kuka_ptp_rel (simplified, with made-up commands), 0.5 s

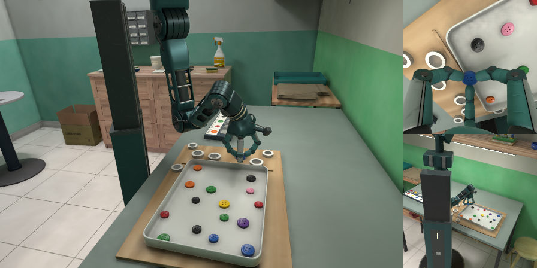R joints 68 3 128 42 -112 127, 253 -245 72, 0 0 -100, -99 -14 0, 25, tips 0 -21 136, 18 10 136, -18 10 137. Torso joints 749. Base. Camera -19 -975 509, 17 90 -41, 98 -21 -4

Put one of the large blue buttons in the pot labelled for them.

PTP_REL {A1 -23.96, A2 -6.77, A3 8.63, A4 -6.40, A5 5.18, A6 10.09}
GRIP(10.5)
